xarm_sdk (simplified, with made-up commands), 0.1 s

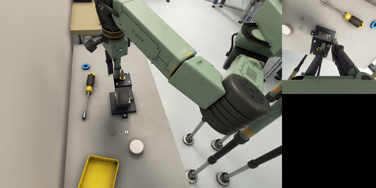R 679 90 166, 0 -1 -100, 59 -81 1, 16. Base. Camera 575 513 584, 1 -63 -78, -99 -11 8
arm.set_servo_cartesian([678.6, 90.1, 165.8, 179.6, 0.0, 36.0])
arm.set_gripper_position(111)
base.move(0.0, 0.0, 0.0)

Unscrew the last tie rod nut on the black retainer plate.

arm.set_servo_cartesian([677.5, 90.5, 166.2, 179.6, 0.0, 7.3])
base.move(-0.1, 0.0, 0.0)
